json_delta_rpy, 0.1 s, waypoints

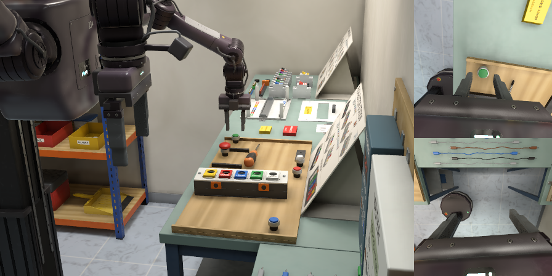R 381 -481 428, 0 0 -100, 0 -100 0, 110. L 428 592 69, 0 0 -100, 100 -3 0, 44. Base. Camera 612 -1199 711, -15 92 -35, 99 14 -4

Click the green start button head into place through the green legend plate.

{"right": {"position": {"x": -0.1, "y": 0.0, "z": -0.1}, "rotation": {"roll": 0.0, "pitch": -0.1, "yaw": 0.0}}, "left": {"position": {"x": 0.3, "y": -2.0, "z": -30.0}, "rotation": {"roll": 0.2, "pitch": -0.5, "yaw": -0.5}}, "base": {"forward": 0.4, "left": -0.1, "turn_left": -0.1}}
